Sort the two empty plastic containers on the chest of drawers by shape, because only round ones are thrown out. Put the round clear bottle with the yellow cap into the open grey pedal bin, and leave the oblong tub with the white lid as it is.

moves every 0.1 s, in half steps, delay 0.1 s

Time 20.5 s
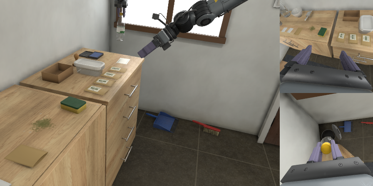C529 R468582714506595530598500480031e465441707 L507578478427567490514529595094e621489473

B497494502
B497495502
B498496501
hold
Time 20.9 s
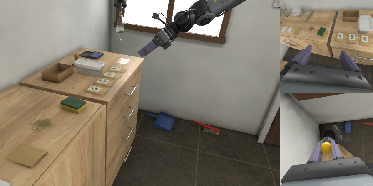C529 R467582717506595531598500481031e464441709 L508578480427567490513529595094e621489477

B500499501
B499498501
B498496501
B497494502
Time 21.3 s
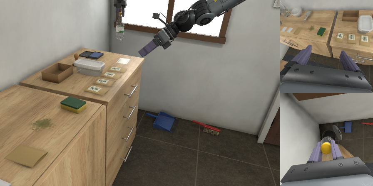C529 R467582717506595530598500481031e463441710 L508578481427567489513529595094e621489478

B497494503
B498495502
B499497501
hold
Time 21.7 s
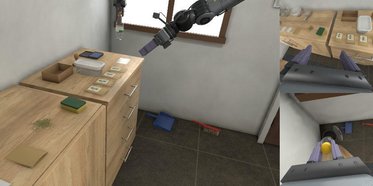C529 R466582719505595531598500481031e462441712 L508578483427567489512529595094e622489481

hold
hold
R500502500 L500502500
R500508500e500508500 L500508500e500508500
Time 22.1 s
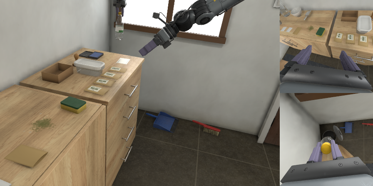C529 R466582719505595531598500481031e462441712 L508578483427567489512529595094e622489481

R500514500e498514499 L500516500e500516500
R500520500e498520499 L500520500e500522500
R500526500e500526500 L500526500e500526500
R500532500e500532500 L500532500e500534500
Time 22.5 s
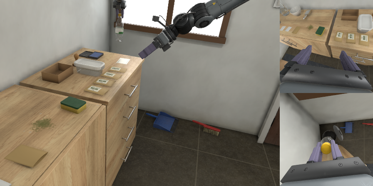C529 R465586719505595531598500481031e462444712 L508582483427567489512529595094e622492481

R500538500e500538500 L500538500e500540500
R500544500e500544500 L499544502e500544500
R500548500e503550504 L500550500e497546501
R500548500e503548504 L500548500e497546501
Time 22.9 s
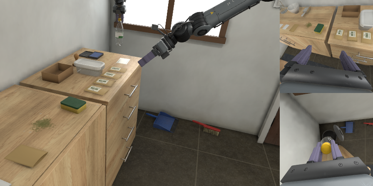C529 R466595719505595531598500481031e462453712 L508591483427567489512529595094e622501481

R500548500e502548501 L500548500e499546502
R500542500e500542500 L499544502e500544500
R500542500e500542500 L500542500e500542500
R498542499e500542500 L500542500e500542500
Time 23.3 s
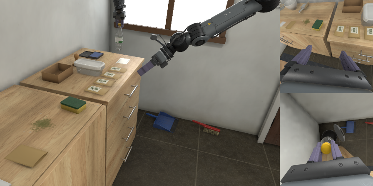C529 R465605719505595531598501481031e463463713 L508602483427567489512529595094e621511482

R502542501e500542500 L500542500e500542500
R500540500e500540500 L500542500e500542500
R500538500e498538499 L500538500e500540500
R500540500e500540500 L500540500e500540500
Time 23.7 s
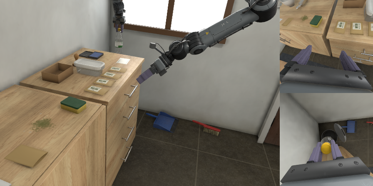C529 R465615719505595531598501481031e463473713 L508611483427567489512529595094e621520482

R500540500e500540500 L500540500e500540500
R500538500e498538499 L500538500e500540500
R500538500e498536499 L500538500e500538500
R500538500e500538500 L500538500e500538500
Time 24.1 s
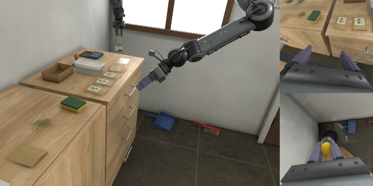C529 R466623719505595531598500481031e463482713 L508620483427567489512529595094e621529482

R500538500e500538500 L500538500e500540500
R498542499e500542500 L500542500e500542500
R500542500e500542500 L500542500e500542500
R500538500e500538500 L499540502e500540500
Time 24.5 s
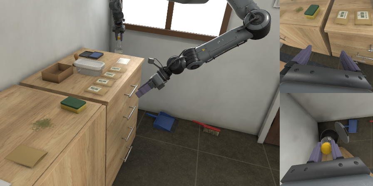C529 R465633719505595531598500481031e463491713 L508629483427567489512529595094e621538482

R498538499e498538499 L499538502e500538500
R500538500e500538500 L500538500e500538500
R500538500e500538500 L501538498e500538500
R500538500e500538500 L500538500e500538500
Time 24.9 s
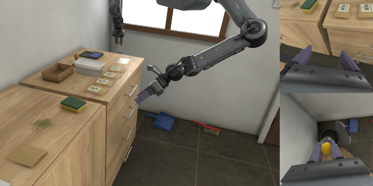C529 R465641719505595531598500481031e463499713 L508638483427567489512529595094e621546482

R500536500e500536500 L500538500e500538500
R500536500e500536500 L500538500e500538500
R500536500e498536499 L500536500e500538500
R500540500e500540500 L500538500e500540500
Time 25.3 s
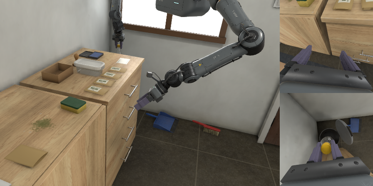C529 R465649719505595531598500481031e463508713 L508646483427567489512529595094e621555482

R500540500e500540500 L500542500e500540500
R500538500e498536499 L500538500e500538500
R500536500e500536500 L498536499e500538500
R498538499e500538500 L500538500e500538500
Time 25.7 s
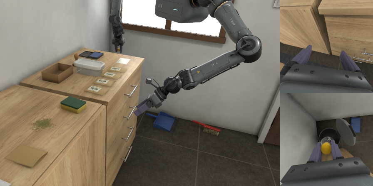C529 R466658719505595531598500481031e463516713 L508654483427567489512529595094e621564482

R500538500e500538500 L500538500e500538500
R502538501e500538500 L500538500e500538500
R500538500e500538500 L500540500e500540500
R500540500e500540500 L499540502e500540500
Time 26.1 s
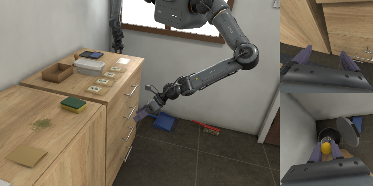C529 R466667719505595531598500481031e463525713 L508663483427567489512529595094e621572482

R500538500e500538500 L500538500e500538500
R500536500e498536499 L500536500e501536498
R498536499e498534499 L500536500e501538498
R500534500e497532496 L500534500e501538498
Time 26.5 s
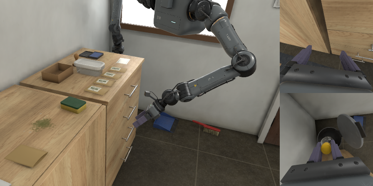C529 R466675719505595531598500481031e463533713 L508672483427567489512529595094e621581482

R500528500e494526495 L500530500e502532496
R500522500e497520496 L500522500e501524498
R500516500e500516500 L500516500e500518500
R499510502e500512500 L500510500
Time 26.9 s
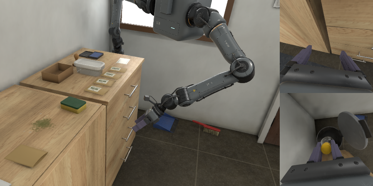C529 R465681719505595530598501481031e462540712 L508677483427567489512529595094e622588481

L500506500
R500500500
hold
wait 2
R500506500 L500506500
